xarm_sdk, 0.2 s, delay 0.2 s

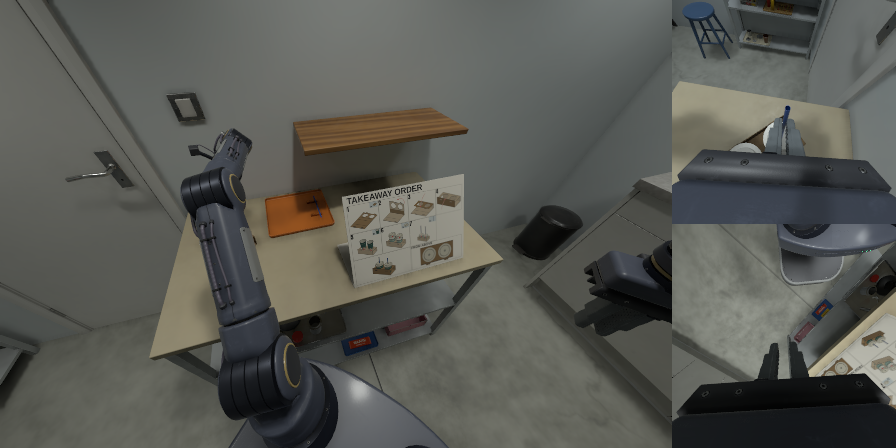R 356 -233 318, 0 0 -100, 0 100 0, 14. L 340 723 201, -55 44 -71, 63 78 0, 5. Base. Camera 43 42 665, 62 35 -70, 49 -87 0
right.set_servo_cartesian([355.9, -233.2, 317.9, 179.9, -0.1, 179.9])
right.set_gripper_position(111)
left.set_servo_cartesian([339.9, 722.9, 201.3, -180.0, -45.0, 141.1])
left.set_gripper_position(40)
base.move(0.0, 0.0, 0.0)

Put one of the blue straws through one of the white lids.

right.set_servo_cartesian([355.9, -233.4, 317.9, 179.9, -0.1, 179.9])
left.set_servo_cartesian([338.2, 723.6, 169.8, -180.2, -44.9, 141.2])
left.set_gripper_position(57)
